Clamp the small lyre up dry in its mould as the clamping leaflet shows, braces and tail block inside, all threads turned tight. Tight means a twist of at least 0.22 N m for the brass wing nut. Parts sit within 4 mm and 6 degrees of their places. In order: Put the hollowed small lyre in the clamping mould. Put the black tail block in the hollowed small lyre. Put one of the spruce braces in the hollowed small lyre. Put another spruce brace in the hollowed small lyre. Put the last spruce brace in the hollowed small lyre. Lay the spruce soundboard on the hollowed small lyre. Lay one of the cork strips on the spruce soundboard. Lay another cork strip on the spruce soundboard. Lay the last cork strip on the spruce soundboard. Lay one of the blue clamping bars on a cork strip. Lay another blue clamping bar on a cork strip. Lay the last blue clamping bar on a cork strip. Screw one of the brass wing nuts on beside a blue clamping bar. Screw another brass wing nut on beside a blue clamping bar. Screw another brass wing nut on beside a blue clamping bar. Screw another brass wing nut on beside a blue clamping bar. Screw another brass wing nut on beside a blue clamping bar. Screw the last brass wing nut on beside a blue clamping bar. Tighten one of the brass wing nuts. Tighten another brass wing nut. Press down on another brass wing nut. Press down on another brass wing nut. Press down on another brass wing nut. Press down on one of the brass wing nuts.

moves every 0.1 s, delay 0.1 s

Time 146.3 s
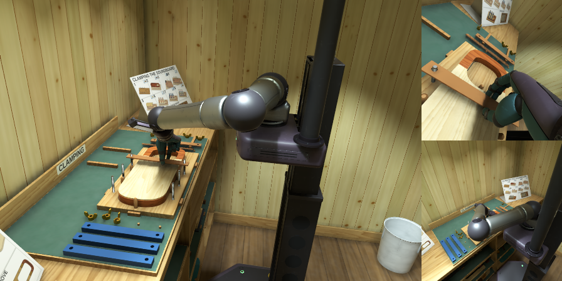C524 R462646517497600503516498599022t515528624i524565626m506566625r490542559l479540554e521565429

Rt500502500i499499500m500499500
Rt500499500i500501500m500501500
Rt500497500i500504500m500504500
Rt500495500i500505500m500505500
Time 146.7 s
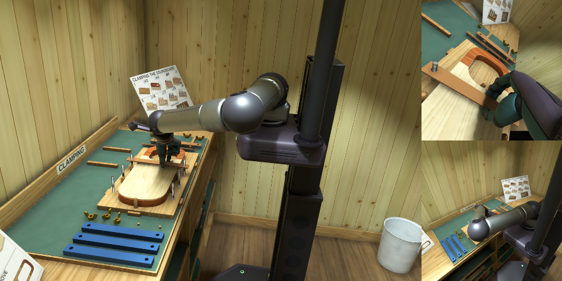C524 R462647517497600502516498599024t515527624i524566626m506567625r490542560l479540554e521565429

Rt500493500i500507499m500506500r500500502l500500502
Rt500492501i500504500r500498503l500499504
Rt500492501m500503500r500498504
Rt500493501r500498503l501499503
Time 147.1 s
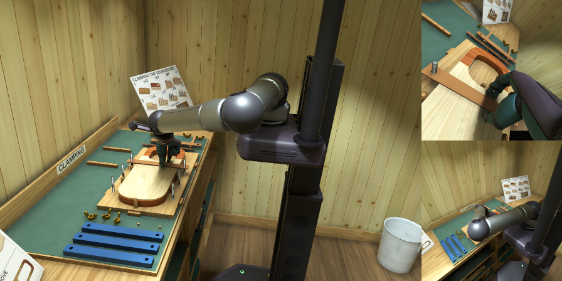C524 R462647517497600502516498599035t515523624i524573625m506573625r490541562l478539556e521565429

Rr500500502
Rm500499500r500500502l500500502
Rt500495500
Rl500500501
hold
